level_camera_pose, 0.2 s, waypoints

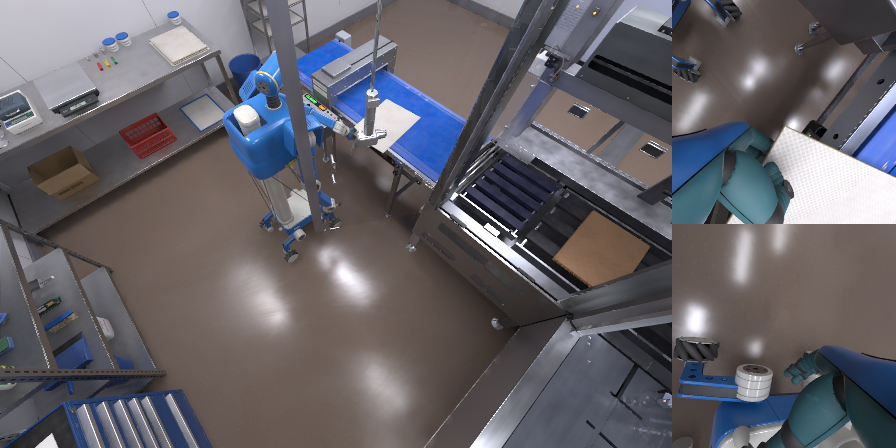R -153 1908 1107, -29 67 68, -20 65 -73, 96, tips 15 -12 123, 21 106 124, 4 106 125. L 118 1529 1563, 84 19 50, 17 -98 10, 7, tips 21 -44 81, 21 -66 125, 4 -66 125. Base. Camera 2336, -3 89 46, 100 3 0
R462977527471567568480565427096t500500500i500500500m500500500 L529882641584519550517402510007t500500500i500500500m500500500 B500500500

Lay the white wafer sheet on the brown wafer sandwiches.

L532882642584519550517402510007t501500500m500501499
